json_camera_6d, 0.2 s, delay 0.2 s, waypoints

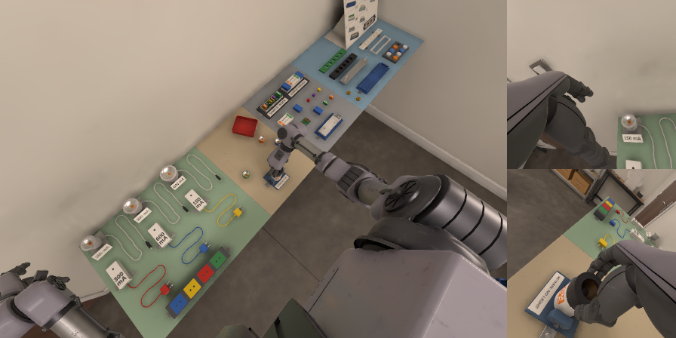R 117 2 958, 0 35 94, -64 72 -27, 50, tips 17 16 125, 24 80 125, 5 80 125, -12 42 56, -28 40 52. L -599 302 565, -12 22 97, 96 29 5, 96, tips 15 12 123, 26 -105 124, 5 -106 125, -16 -106 122, -40 -102 103. Base. Camera 998, 0 -36 -93
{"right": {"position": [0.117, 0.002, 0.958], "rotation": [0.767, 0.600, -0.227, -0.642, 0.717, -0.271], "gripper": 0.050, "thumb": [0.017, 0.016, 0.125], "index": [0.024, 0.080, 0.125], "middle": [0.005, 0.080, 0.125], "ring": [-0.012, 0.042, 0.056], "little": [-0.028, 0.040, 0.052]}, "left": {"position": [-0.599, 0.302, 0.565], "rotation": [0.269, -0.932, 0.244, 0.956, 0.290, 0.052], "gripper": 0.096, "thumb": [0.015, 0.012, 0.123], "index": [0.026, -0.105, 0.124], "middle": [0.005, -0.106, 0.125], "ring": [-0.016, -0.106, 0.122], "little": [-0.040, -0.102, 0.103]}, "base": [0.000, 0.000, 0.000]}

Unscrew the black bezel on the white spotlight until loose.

{"right": {"position": [0.115, 0.002, 0.957], "rotation": [0.997, -0.069, 0.025, 0.073, 0.929, -0.364], "gripper": 0.037, "thumb": [0.017, 0.017, 0.125], "index": [0.024, 0.080, 0.125], "middle": [0.005, 0.080, 0.125], "ring": [-0.012, 0.043, 0.056], "little": [-0.028, 0.040, 0.051]}, "left": {"position": [-0.599, 0.302, 0.565], "rotation": [0.269, -0.932, 0.243, 0.956, 0.290, 0.051], "gripper": 0.096, "thumb": [0.015, 0.012, 0.123], "index": [0.026, -0.105, 0.124], "middle": [0.005, -0.106, 0.125], "ring": [-0.016, -0.106, 0.122], "little": [-0.040, -0.102, 0.103]}, "base": [0.000, 0.000, -0.001]}
